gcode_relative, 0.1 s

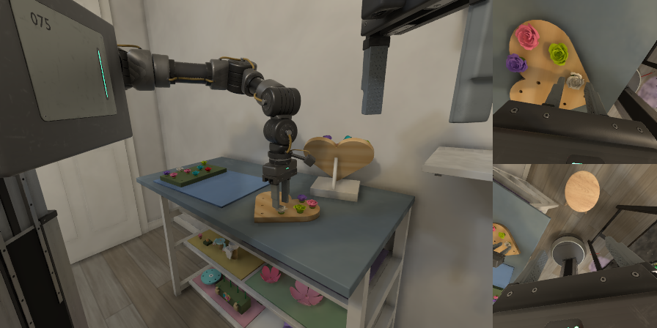R 574 -234 336, 0 0 -100, 0 -100 0, 110. L 527 177 57, 0 0 -100, -70 -71 0, 38. Camera 411 -453 345, 3 97 -26, 100 -4 -5

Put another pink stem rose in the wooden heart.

T2 G91 G1 X-11.0 Y13.4 Z5.6 A-0.1 B-0.2 C0.6 S37.8
